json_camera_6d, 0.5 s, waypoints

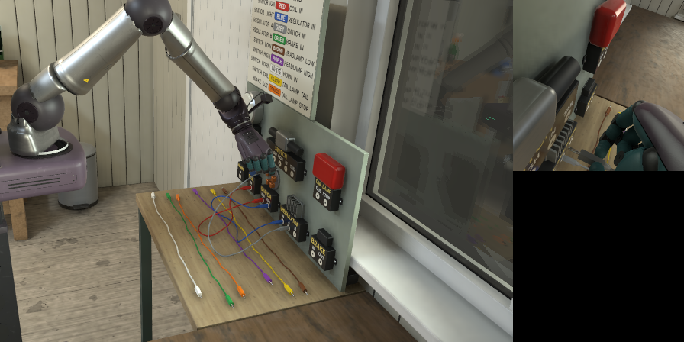R 33 8 1365, 27 82 51, 40 38 -83, 0, tips 18 35 107, 19 55 109, 7 44 63, -10 43 57, -22 42 51. Base. Camera 742, 7 -92 -39
{"arm": {"position": [0.033, 0.008, 1.365], "rotation": [0.875, -0.428, 0.226, 0.402, 0.383, -0.832], "gripper": 0.000, "thumb": [0.018, 0.035, 0.107], "index": [0.019, 0.055, 0.109], "middle": [0.007, 0.044, 0.063], "ring": [-0.010, 0.043, 0.057], "little": [-0.022, 0.042, 0.051]}, "base": [0.000, 0.000, 0.000]}

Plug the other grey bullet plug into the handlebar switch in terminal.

{"arm": {"position": [0.051, 0.004, 1.372], "rotation": [0.863, -0.440, 0.249, 0.427, 0.370, -0.825], "gripper": 0.001, "thumb": [0.018, 0.040, 0.104], "index": [0.020, 0.049, 0.105], "middle": [0.007, 0.044, 0.064], "ring": [-0.010, 0.043, 0.057], "little": [-0.021, 0.042, 0.052]}, "base": [0.000, 0.000, 0.001]}
